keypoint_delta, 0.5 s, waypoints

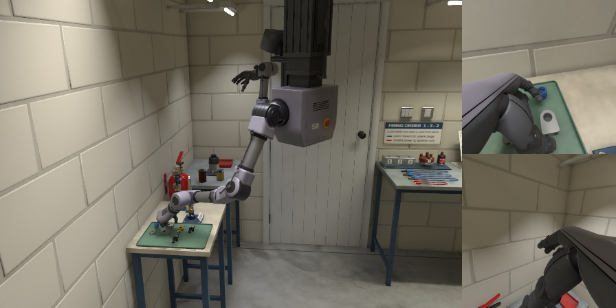R 39 222 2193, -67 74 0, -42 -38 82, 96, tips 15 -12 123, 26 105 124, 5 106 125, -16 106 122, -40 102 103. L -348 868 1706, 7 87 48, 100 -9 2, 44, tips 15 -6 124, 24 -86 125, 5 -43 74, -11 -41 66, -27 -38 60. Base. Camera 912, -1 28 96, 100 2 0

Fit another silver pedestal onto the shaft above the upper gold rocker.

R500500500 L499501500500501499500500499t500500500i500500500m500500500r500500499l500500500 B500500500
